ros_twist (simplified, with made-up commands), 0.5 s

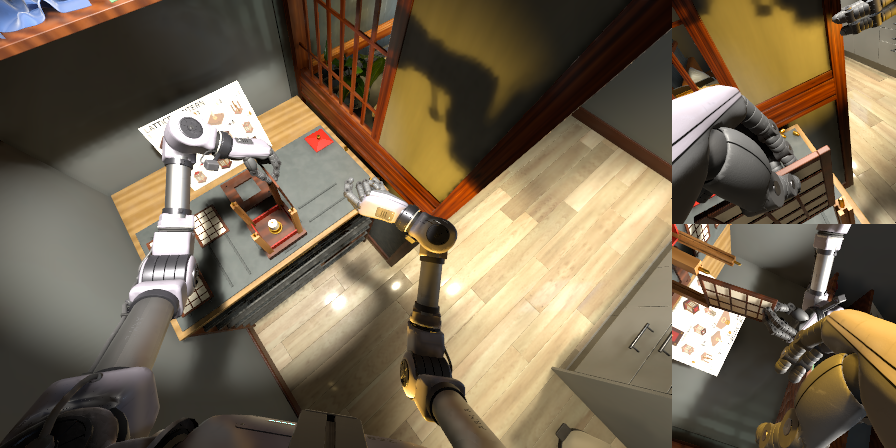R 541 -20 424, 91 36 -22, -34 93 11, 50, tips 15 14 124, 23 79 125, 5 79 125, -11 40 66, -27 38 60. L 553 236 379, -20 -27 -94, -63 77 -9, 0, tips 14 -36 124, 21 -52 124, 5 -51 123, -12 -43 56, -28 -40 51. Base. Camera 216 8 949, 36 5 -93, 13 -99 0

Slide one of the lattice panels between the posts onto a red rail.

right_twist: {linear: {x: 0.000, y: 0.000, z: 0.000}, angular: {x: 0.00, y: 0.00, z: 0.00}}
right_gripper: {position: 0.050}
right_thumb: {thumb_x: 0.000, thumb_y: 0.000, thumb_z: 0.000}
right_index: {index_x: 0.000, index_y: 0.000, index_z: 0.000}
right_middle: {middle_x: 0.000, middle_y: 0.000, middle_z: 0.000}
right_ring: {ring_x: 0.000, ring_y: 0.000, ring_z: 0.000}
right_little: {little_x: 0.000, little_y: 0.000, little_z: 0.000}
left_twist: {linear: {x: 0.000, y: -0.001, z: 0.043}, angular: {x: 0.00, y: 0.00, z: 0.00}}
left_gripper: {position: 0.000}
left_thumb: {thumb_x: 0.000, thumb_y: 0.000, thumb_z: 0.000}
left_index: {index_x: 0.000, index_y: 0.000, index_z: 0.000}
left_middle: {middle_x: 0.000, middle_y: 0.000, middle_z: 0.000}
left_ring: {ring_x: 0.000, ring_y: 0.000, ring_z: 0.000}
left_little: {little_x: 0.000, little_y: 0.000, little_z: 0.000}
cmd_vel: {linear: {x: 0.000, y: 0.000}, angular: {z: 0.000}}
